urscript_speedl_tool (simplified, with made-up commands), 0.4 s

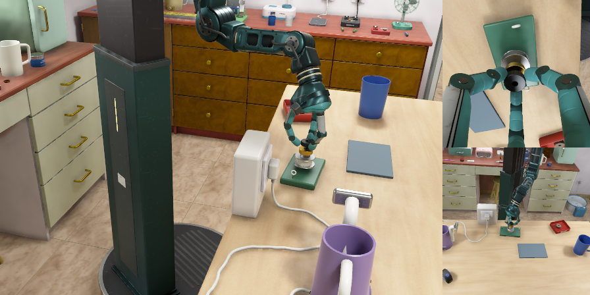R 232 539 1098, 0 100 0, -47 0 88, 28, tips 0 -23 153, 19 11 152, -19 11 153. Base. Camera 638, 1 46 89, 100 -2 0

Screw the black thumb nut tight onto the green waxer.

speedl(in_tool([-0.001, 0.001, 0.002, -0.01, -0.01, 1.96]), a=5)
rq_move(235)
set_thumb([0.000, 0.006, -0.001])
set_index([-0.007, -0.005, -0.006])
set_middle([0.007, -0.003, -0.005])
set_base([0.000, 0.000, 0.000])
